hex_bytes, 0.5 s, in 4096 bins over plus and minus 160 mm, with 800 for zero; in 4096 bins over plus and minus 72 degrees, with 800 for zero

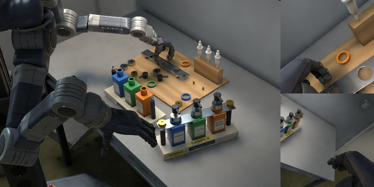R -90 776 763, 0 100 0, 92 0 38, 96, tips 15 -12 123, 21 106 124, 4 106 125, -13 107 122, -28 104 102. L 25 1115 1611, 0 100 0, -77 0 -63, 50, tips 15 -14 124, 24 -79 126, 6 -80 125, -10 -40 66, -21 -39 59. Base. Camera 1160, -5 63 78, 100 7 0

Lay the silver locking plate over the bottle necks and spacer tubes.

80080080080080080000080080080080080080080080080080080080080080080080D7FA8BE80B7FF7F097F7FE7C18008008458007FF839800800800800800800800800800800
